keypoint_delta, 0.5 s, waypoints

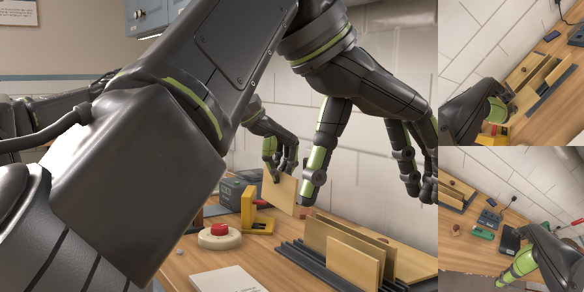R 140 113 399, -1 100 0, 98 1 20, 96, tips 15 -12 123, 21 106 124, 4 106 125, -13 107 122, -28 104 102. L 128 223 891, 0 100 1, -97 0 -23, 0, tips 16 -40 124, 20 -55 126, 4 -53 125, -12 -51 121, -27 -49 109. Base. Camera 406, 0 17 99, 100 1 0

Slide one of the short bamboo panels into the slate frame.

R500500500 L382481560502500512500500488t502469484i500523489m500508496r500501500l500501500 B500500500
